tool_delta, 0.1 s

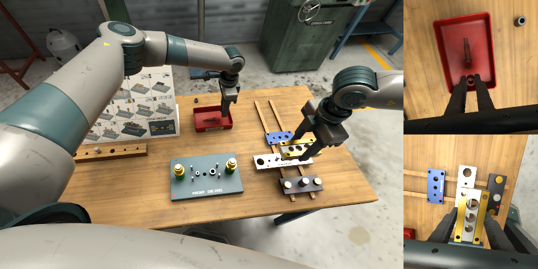R 318 527 295, 0 100 0, 12 0 -99, 58. L 98 630 541, 0 100 0, -12 0 99, 19. Base. Head 12 56. Camera 687, 0 83 56, 100 0 0

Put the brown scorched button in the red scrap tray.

R500500497500500500490 L501499532500500500482 B500500500
